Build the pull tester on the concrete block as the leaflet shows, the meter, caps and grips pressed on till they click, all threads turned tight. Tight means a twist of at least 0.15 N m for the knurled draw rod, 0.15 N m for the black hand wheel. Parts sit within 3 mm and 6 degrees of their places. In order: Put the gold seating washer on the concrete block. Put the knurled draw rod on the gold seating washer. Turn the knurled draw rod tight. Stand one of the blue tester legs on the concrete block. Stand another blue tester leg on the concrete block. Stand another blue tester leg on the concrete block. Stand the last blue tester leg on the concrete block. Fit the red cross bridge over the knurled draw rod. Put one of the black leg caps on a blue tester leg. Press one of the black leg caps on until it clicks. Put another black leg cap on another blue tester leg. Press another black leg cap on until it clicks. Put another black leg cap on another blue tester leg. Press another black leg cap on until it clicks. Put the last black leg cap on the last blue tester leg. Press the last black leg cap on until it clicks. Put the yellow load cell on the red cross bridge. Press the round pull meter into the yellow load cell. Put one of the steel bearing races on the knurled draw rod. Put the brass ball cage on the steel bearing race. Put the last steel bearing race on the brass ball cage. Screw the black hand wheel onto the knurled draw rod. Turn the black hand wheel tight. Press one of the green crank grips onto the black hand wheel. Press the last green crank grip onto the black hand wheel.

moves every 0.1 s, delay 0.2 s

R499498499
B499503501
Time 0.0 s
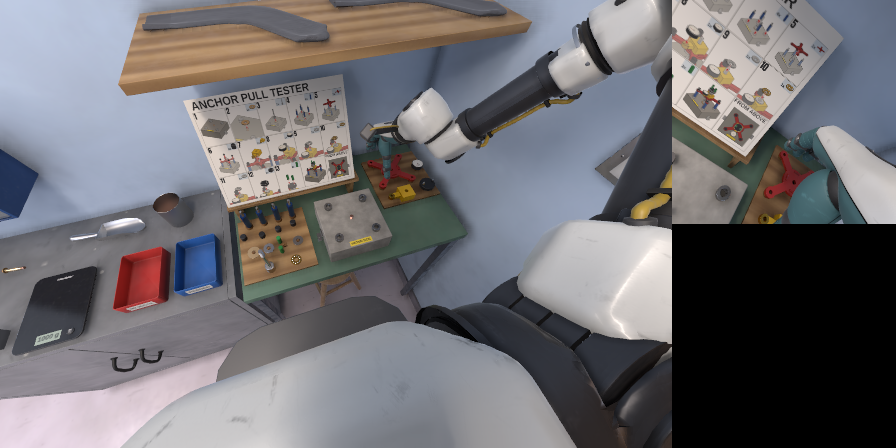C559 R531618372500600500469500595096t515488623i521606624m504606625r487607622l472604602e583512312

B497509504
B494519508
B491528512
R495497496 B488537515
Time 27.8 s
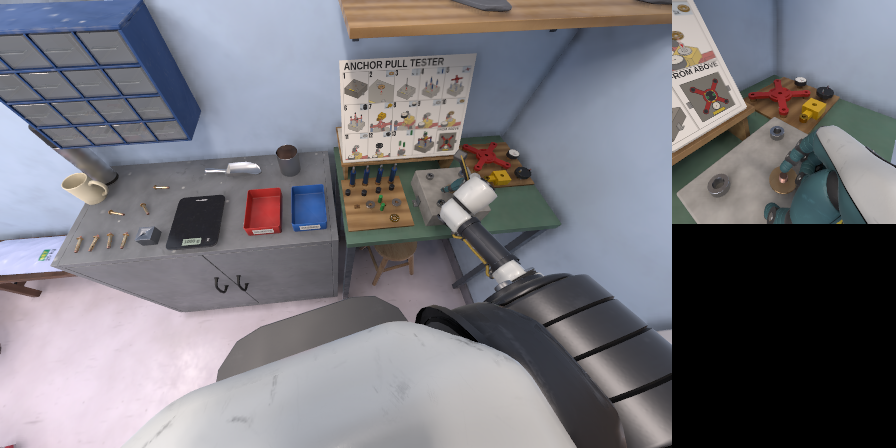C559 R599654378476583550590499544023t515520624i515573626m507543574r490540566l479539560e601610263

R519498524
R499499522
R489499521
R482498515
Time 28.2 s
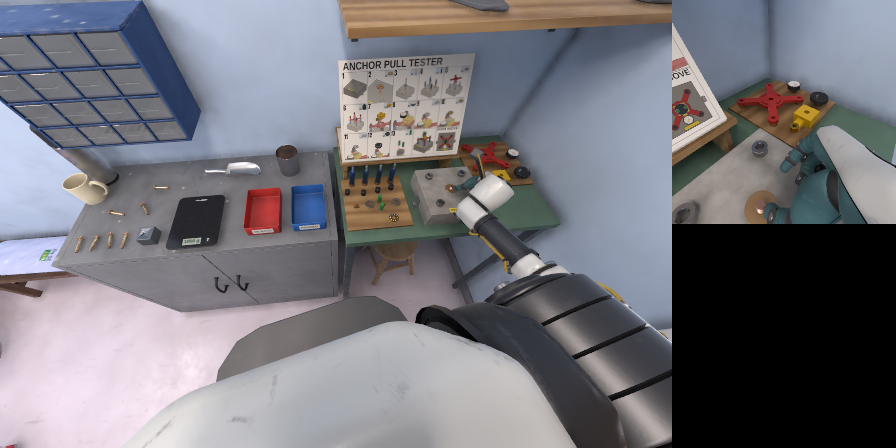C559 R609655382476583550590499544023t515520624i515573626m507543574r490540566l479539560e603605267

R467498496
R463499480
R479499475
R499499478
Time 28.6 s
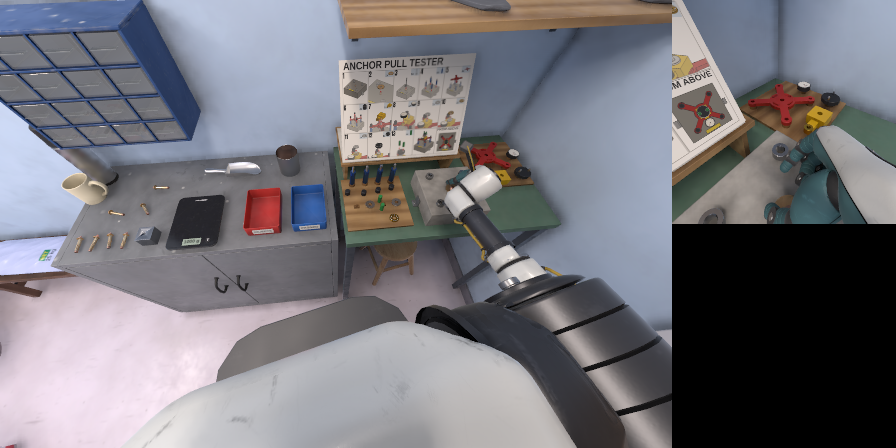C559 R602655387476583550590499544023t515520624i515573626m507543574r490540566l479539560e596612270

R510499479
R516499485
R530499503
R534498519
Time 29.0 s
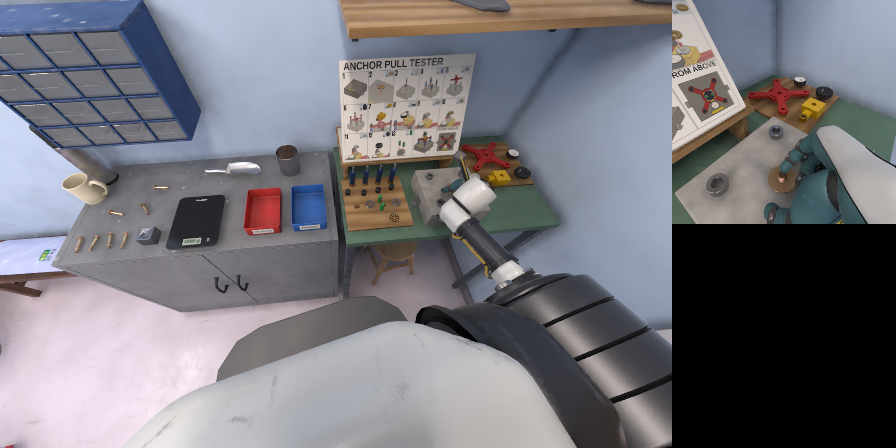C559 R598655378476583551590499544023t515520624i515573626m507543574r490540566l479539560e600610263

R519498524
R499499521
R489499521
R482498515
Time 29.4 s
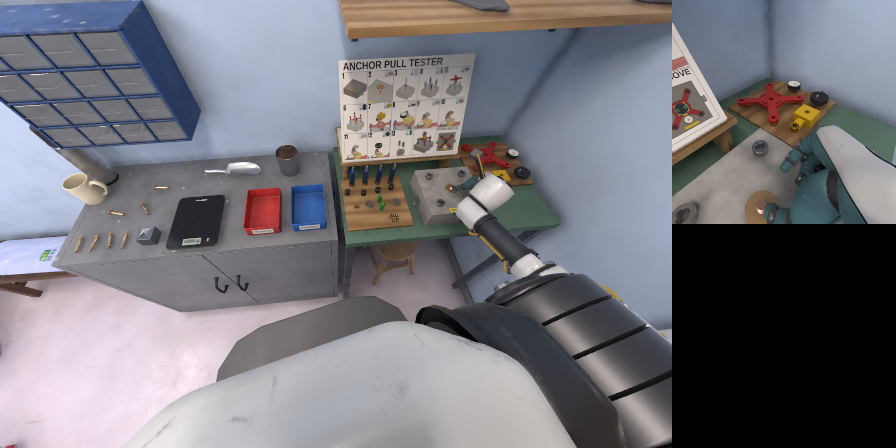C559 R609655382476583550590499544023t515520624i515573626m507543574r490540566l479539560e603606267

R467498496
R463499480
R479499475
R499499478
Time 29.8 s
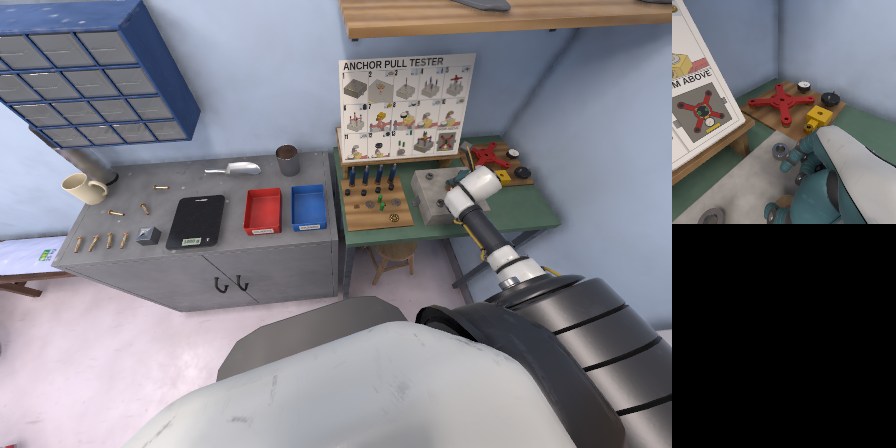C559 R602655387476583550590499544023t515520624i515573626m507543574r490540566l479539560e595612270

R510499479
R516499485
R530499503
R534498519
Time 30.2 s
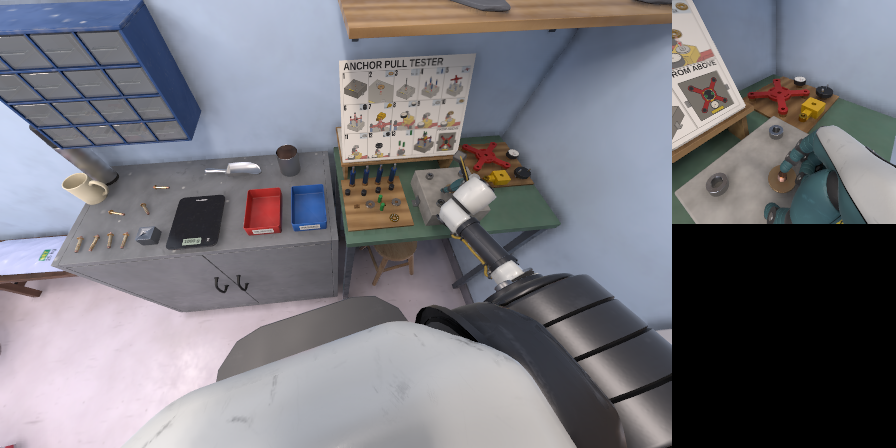C559 R598655379476583551590499544023t515520624i515573626m507543574r490540566l479539560e600610263

R519498524
R499499521
R489499521
R482498515
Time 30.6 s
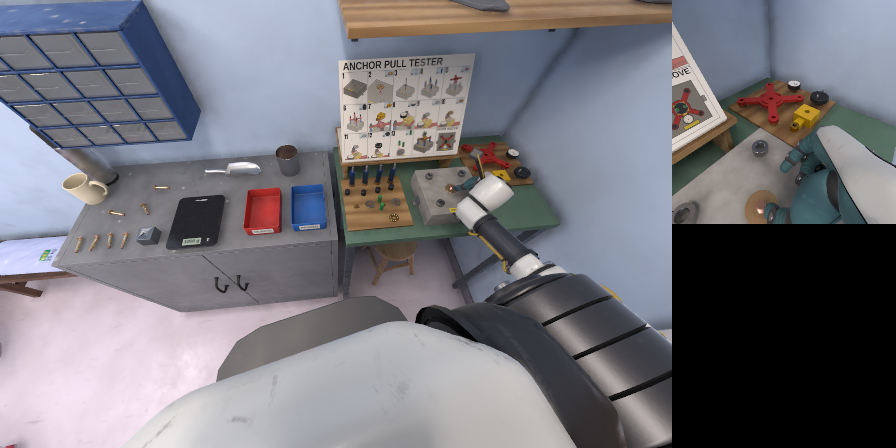C559 R609655383476583550590499544023t515520624i515573626m507543574r490540566l479539560e603606267

R467499497
R463499480
R478499475
R499498478
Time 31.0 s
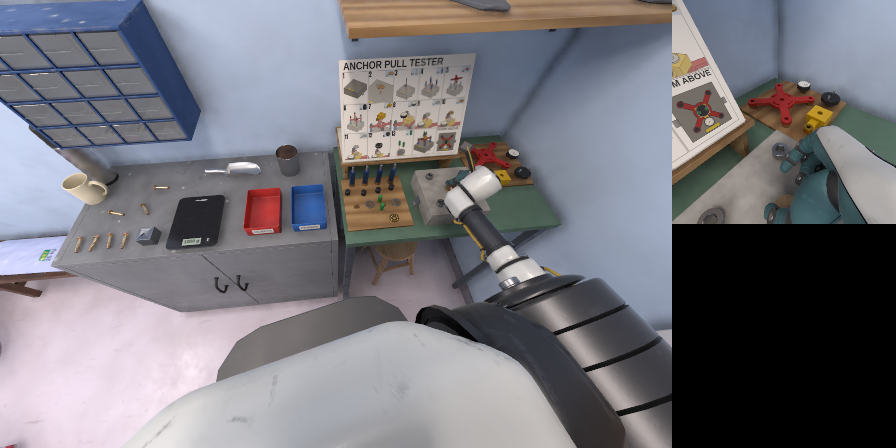C559 R602655387476583550590499544023t515520624i515573626m507543574r490540566l479539560e595612270

R510499478
R516499485
R530499503
R535498519
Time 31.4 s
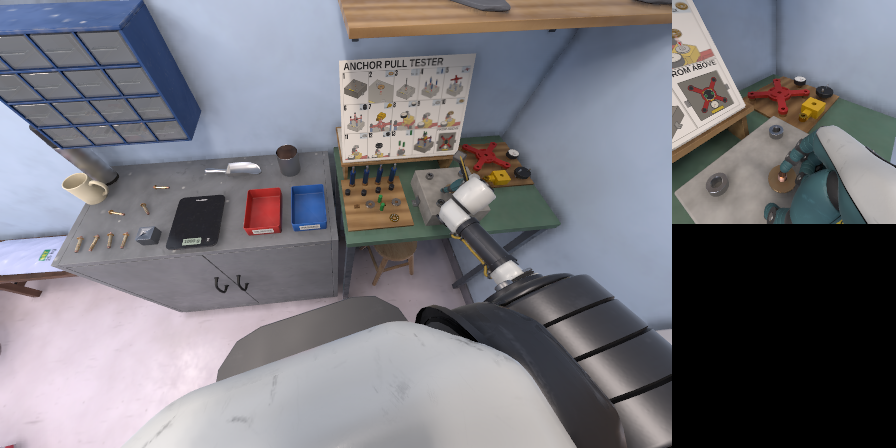C559 R599655378476583551590499544023t515520624i515573626m507543574r490540566l479539560e600610263

R519498524
R498499521
R488499521
R482498515
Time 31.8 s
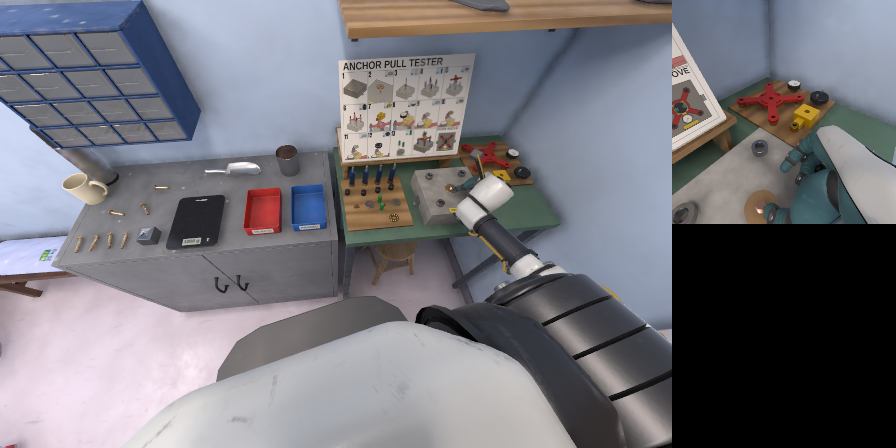C559 R609655382476583550590499544023t515520624i515573626m507543574r490540566l479539560e603606267

R468499497
R463499480
R479499475
R499498478
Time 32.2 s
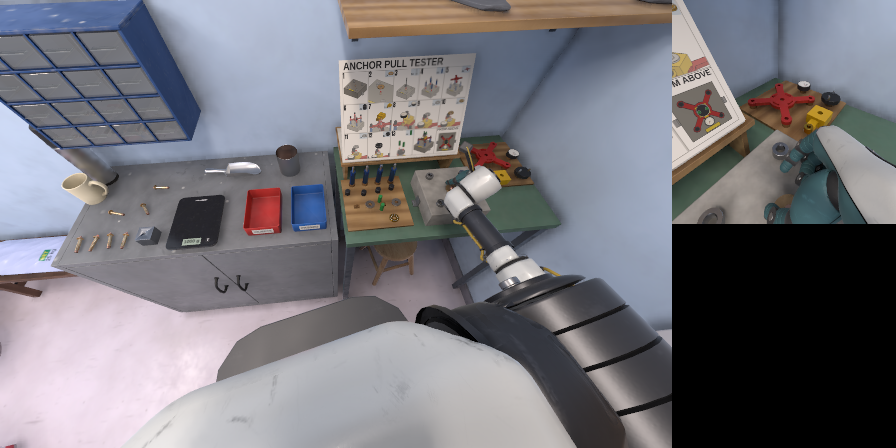C559 R602655387476583550590499544023t515520624i515573626m507543574r490540566l479539560e595612270

R510499479
R516500485
R530499503
R535498519
